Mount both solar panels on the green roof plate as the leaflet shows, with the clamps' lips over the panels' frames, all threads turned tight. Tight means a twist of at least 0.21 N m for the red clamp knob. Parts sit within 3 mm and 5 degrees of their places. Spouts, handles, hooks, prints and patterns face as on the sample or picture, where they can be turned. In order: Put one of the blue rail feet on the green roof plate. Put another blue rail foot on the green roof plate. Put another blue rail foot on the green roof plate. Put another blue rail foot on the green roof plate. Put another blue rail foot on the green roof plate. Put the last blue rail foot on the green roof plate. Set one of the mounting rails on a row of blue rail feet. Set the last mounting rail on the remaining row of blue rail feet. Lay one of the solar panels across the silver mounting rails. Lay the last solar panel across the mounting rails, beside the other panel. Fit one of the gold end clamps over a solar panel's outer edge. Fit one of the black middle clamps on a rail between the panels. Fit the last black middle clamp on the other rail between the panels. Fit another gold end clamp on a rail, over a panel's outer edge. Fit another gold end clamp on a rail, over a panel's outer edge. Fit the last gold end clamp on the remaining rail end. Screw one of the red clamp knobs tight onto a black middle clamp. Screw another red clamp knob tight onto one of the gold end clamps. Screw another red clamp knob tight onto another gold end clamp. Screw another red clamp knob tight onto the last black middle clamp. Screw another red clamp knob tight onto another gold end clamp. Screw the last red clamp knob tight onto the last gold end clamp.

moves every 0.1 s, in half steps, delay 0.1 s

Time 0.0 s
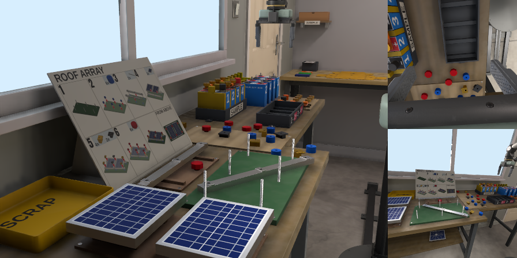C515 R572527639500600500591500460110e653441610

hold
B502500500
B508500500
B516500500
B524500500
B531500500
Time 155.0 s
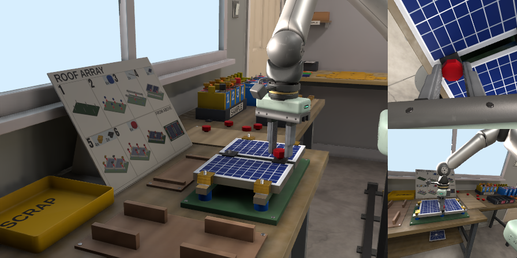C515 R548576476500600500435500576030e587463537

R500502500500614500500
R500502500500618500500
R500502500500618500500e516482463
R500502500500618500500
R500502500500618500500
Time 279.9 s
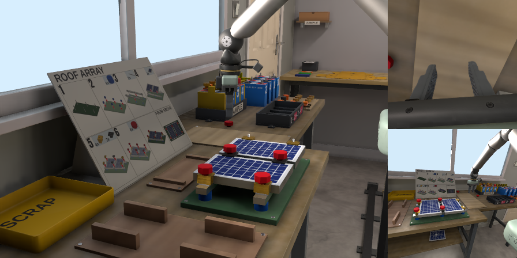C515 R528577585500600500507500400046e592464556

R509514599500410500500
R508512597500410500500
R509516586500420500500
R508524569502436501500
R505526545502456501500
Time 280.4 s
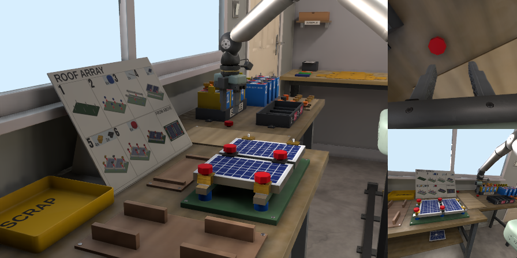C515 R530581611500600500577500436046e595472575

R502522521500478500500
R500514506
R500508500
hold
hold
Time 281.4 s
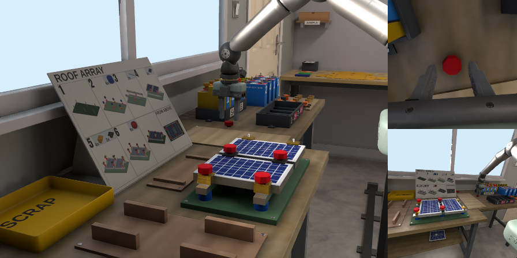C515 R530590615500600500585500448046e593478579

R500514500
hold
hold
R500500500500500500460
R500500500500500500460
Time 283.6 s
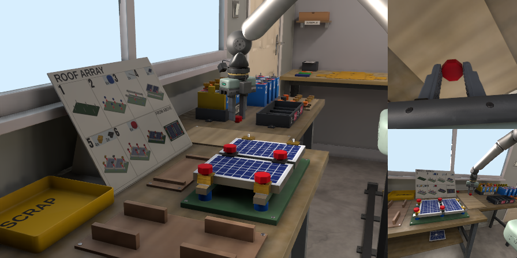C515 R533577565500600501570499571030e602459564

R507482389500414500500
R505482387498414499500
R505482389498416499500
R504488397500424500500
R504494413500434500500
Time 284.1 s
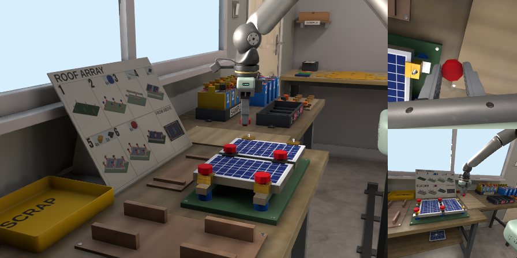C515 R535572534500600500497500600030e601457558

R503502442498454499500
R501506471498476499500e489512509
R499504489e493510510
Re499504504
R500500500
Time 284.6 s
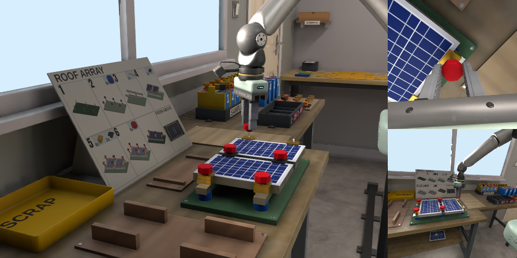C515 R536572523500600500467500595030e599459558

hold
hold
R502504501
R500510500
R500514500
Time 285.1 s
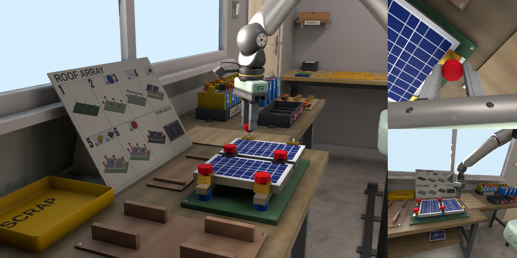C515 R536573523500600500468500595030e599459558

R500514500
R500510500
R500508500500508500500
R502504501501548498500
R502504501501592498500
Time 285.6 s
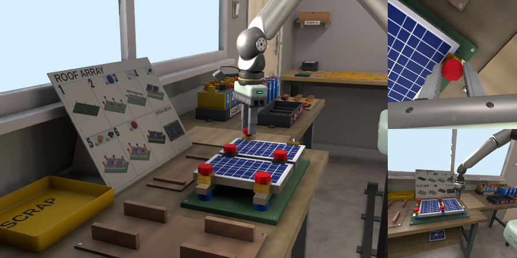C515 R536575523500600500482500598030e598459556

R502504501500614500500
R502504501500620500500
R502504501500620500500
R502504501500618500500
R502504501500620500500
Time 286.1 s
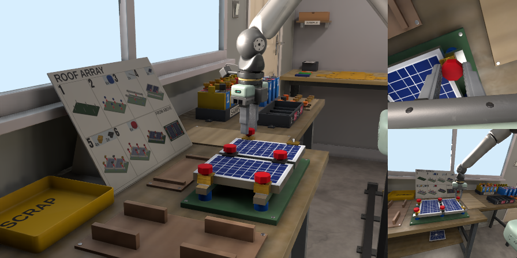C515 R536575523500600500579500561030e599455544

R502504501500620500500
R502504501500618500500e500494466
R502504501500620500500
R502504501500620500500
R502504501500620500500
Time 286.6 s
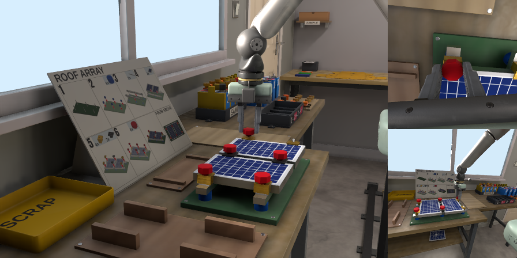C515 R536575523500600500590500456030e599453534

R502504501500620500500
R502504499500618500500
R502504501500618500500
R502504501500620500500
R502504501500620500500
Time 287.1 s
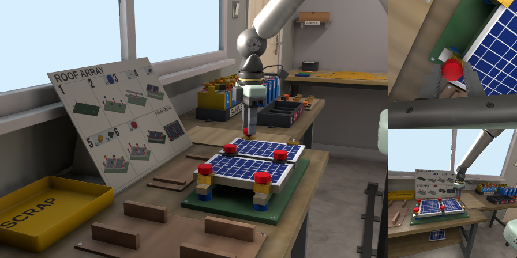C515 R536575523500600500500500400030e600452524

R500504500500620500500e497504468
R500504500500620500500
R500504500500620500500
R502504501500618500500
R502504501500618500500
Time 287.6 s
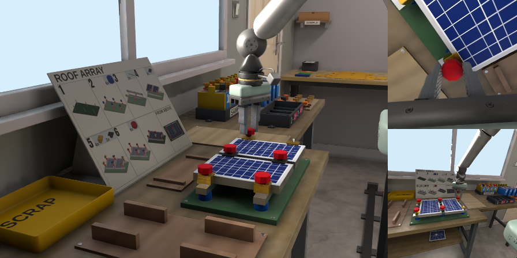C515 R536575523500600500406500466030e600453514

R502504501500620500500
R502504501500620500500
R502504501500620500500
R502504501500620500500
R502504501500618500500e499514462
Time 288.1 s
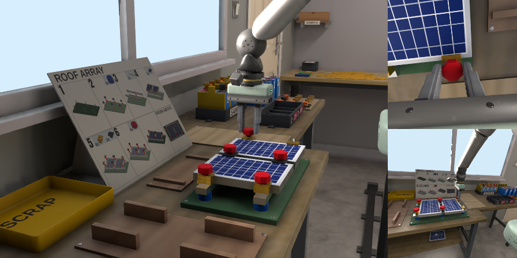C515 R536575523500600500421500562030e600456502

R502504501500618500500
R502504501500620500500
R502504501500612500500
R502504501500570500500
hold
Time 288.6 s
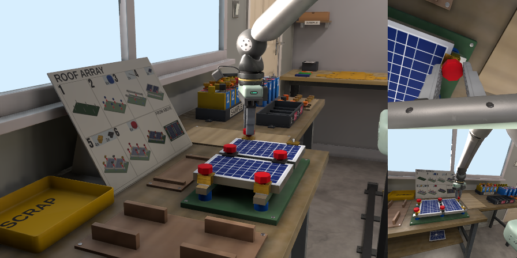C515 R536575523499600500505500600030e600461493

hold
R502504501501502498500
hold
hold
R502504501500500500510
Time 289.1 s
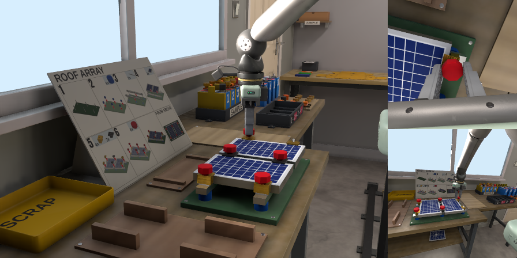C515 R536575523500600500507500600030e600461492

R502504501500500500507
R500502500500492500515
R500502500501450498500
R500502500501406498500
R500500500500386500500
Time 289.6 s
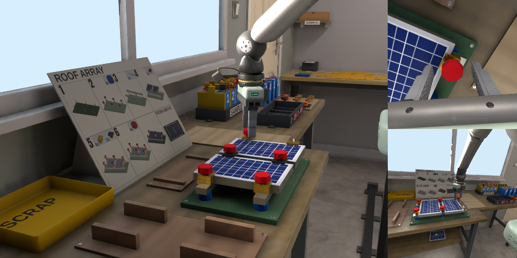C515 R536576523501600500471500596056e600460496

R500500500500382500500
R500500500500382500500e502480549
R500500500500382500500
R500498500498382499500
R501500498498382499500
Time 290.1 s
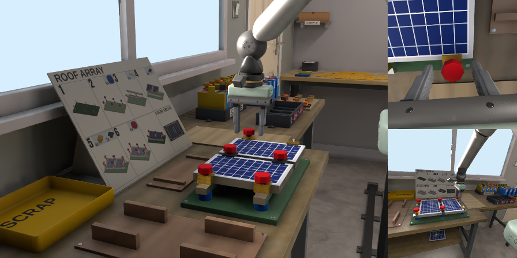C515 R536576523500600500401500515056e600455508

R500500500500382500500
R500500500500382500500
R500500500500382500500
R499500502500382500500
R500500500500382500500
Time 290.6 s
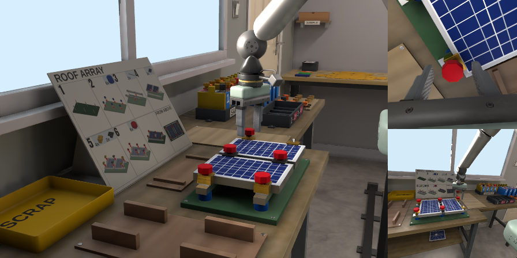C515 R536576523500600500453500412056e599453518

R500500500501382498500
R500500500501382498500
R500500500500382500500e499500544
R500500500500384500500
R500500500500384500500
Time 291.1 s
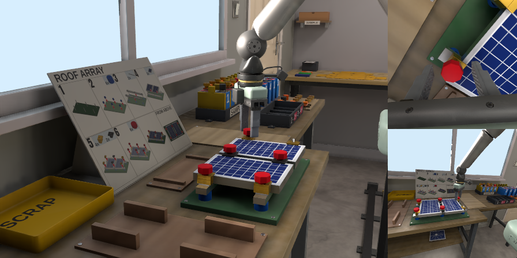C515 R536576523500600501550501413056e599453529

R501500498500382500500
R500500500500382500500
R500500500501382498500
R500502500501382498500
R500500500498382499500
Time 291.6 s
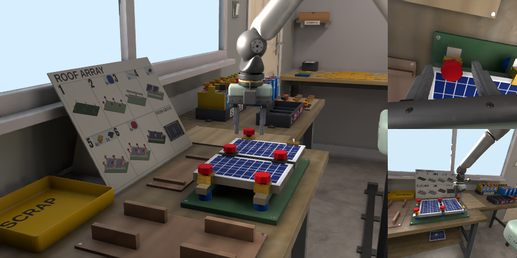C515 R536576523500600501600500507056e598454539

R499500502498382499500
R499500502500382500500e499512546
R500500500500382500500
R502500501500384500500
R500502500500392500460
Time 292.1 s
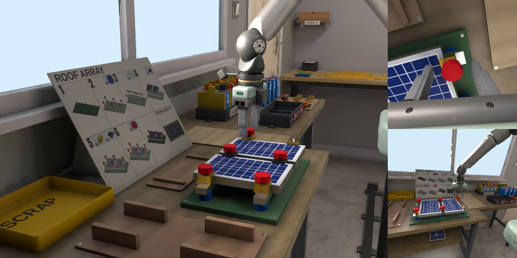C515 R536576523500600500537500593056e598457551

R500500500500432500460
R500500500500476500460
R500500500500496500490
R500500500500508500490
R500500500500552500490
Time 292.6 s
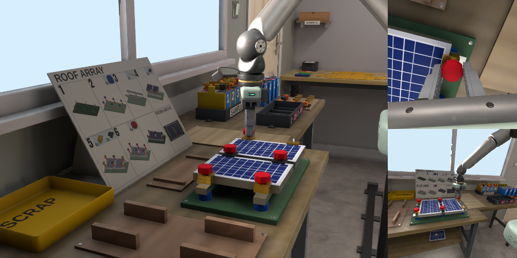C515 R536576523500600501509499600030e597458553

R500500500500596500500
R500500500500614500500
R500500500500618500500
R500500500500618500500
R500500500500618500500e502490465
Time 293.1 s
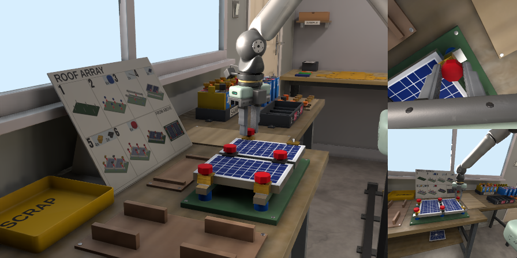C515 R536576523500600500590500544030e598455542

R502500501500618500500
R502500501502618501500
R502500501502618501500
R502500501500618500500
R502500501500618500500
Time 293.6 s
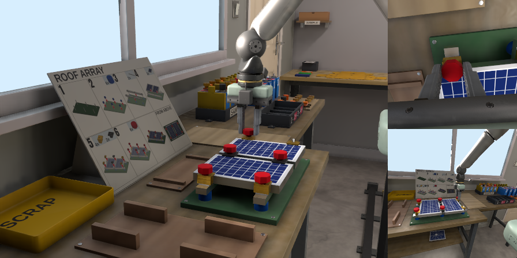C515 R536576523500600500579500439030e598453532

R502500501502618501500
R502500501502618501500
R502500501502618501500e502500467
R502500501502618501500
R502500501502618501500
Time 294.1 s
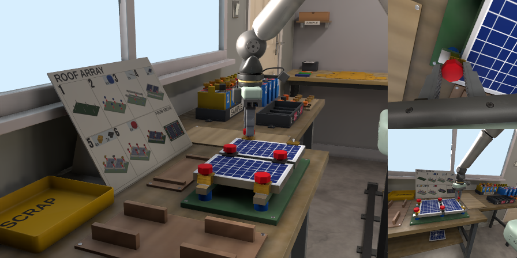C515 R536576523500600500468500405030e599453523

R502500501500618500500
R502500501501618498500
R502500499500618500500
R502500499500618500500
R502500499500618500500
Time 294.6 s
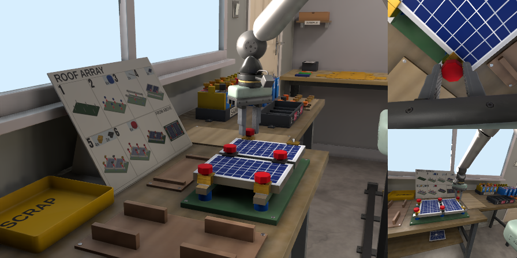C515 R536576523500600500403500477030e600454512

R502500499500618500500
R502500499500618500500
R502500499500618500500e498512464
R500500500500618500500
R500500500500618500500
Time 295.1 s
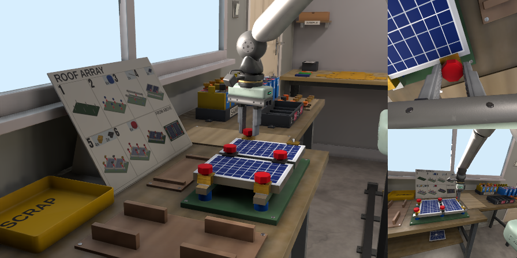C515 R536577523500600500437500578030e600457501

R500500500500618500500
R500500500500610500500
R500500500500568500500
R500500500500524500500
hold
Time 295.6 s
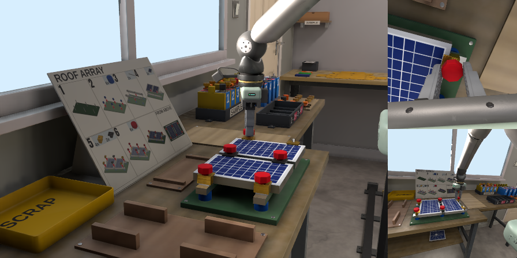C515 R536577523500600500507500600030e600461492

hold
R500500500500500500510
R500500500500500500507
hold
hold
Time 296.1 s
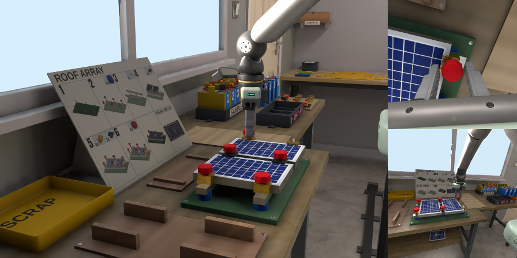C515 R536577523500600500508500600037e600461492

R500500500500490500518
R500500500500450500500
R502500501500406500500
R500500500500386500500
R500500500501382498500
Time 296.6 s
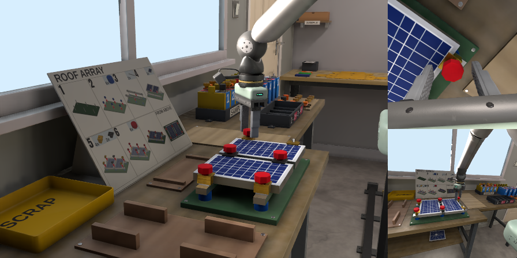C515 R536577523500600500450500587055e600458498

R500500500500382500500
R500500500500382500500e501482551
R500498500500382500500
R500498500500382500500
R500500500500382500500
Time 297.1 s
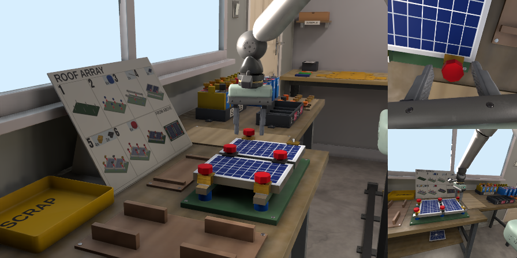C515 R536576523499600501400500493055e600454510

R500500500501382498500
R500500500501382498500
R500500500498382499500
R500500500498382499500
R500500500500382500500
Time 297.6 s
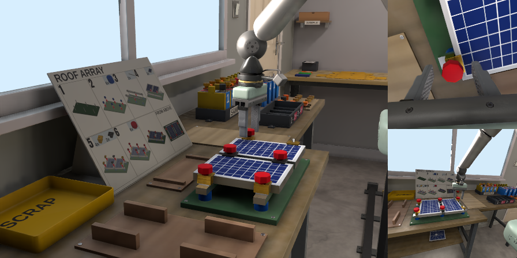C515 R536577523500600500463500407055e599453521

R500500500500382500500
R500500500500382500500
R500500500500382500500
R500500500500384500500
R500500500500384500500e497504543
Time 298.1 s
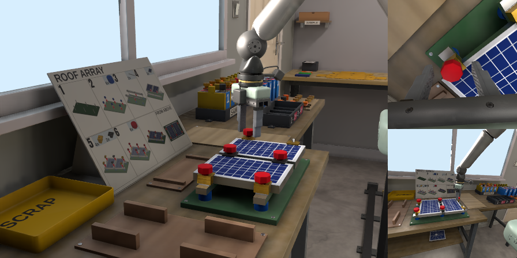C515 R536576523500600500568500426055e599453530

R500500500500382500500
R500500500500382500500
R500502500500382500500
R500500500500382500500
R502500501500382500500
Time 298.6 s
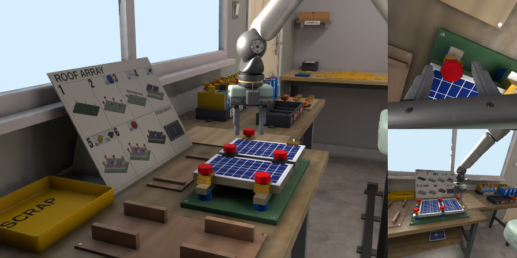C515 R536577523500600500596500529055e598454542

R500500500500382500500
R500500500500382500500
R500500500500382500500
R500502500500392500460e497518545
R499500502500432500460
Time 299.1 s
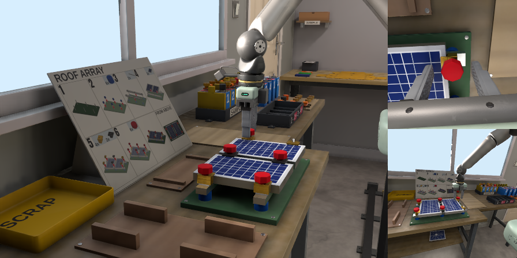C515 R536577523500600500518500598042e597458553

R500500500500476500460
R500500500500498500490
R500500500500510500490
R500500500500550500490
R500500500500594500500
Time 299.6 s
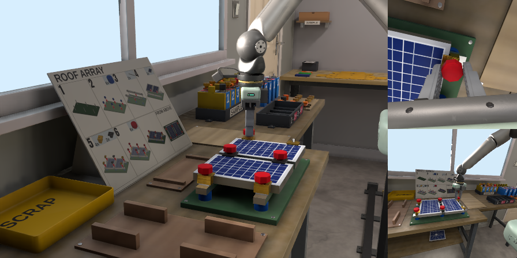C515 R536577523500600500522500597030e597458552

R500500500500616500500
R500500500500618500500
R500500500500618500500
R500500500500618500500
R502500501502618501500
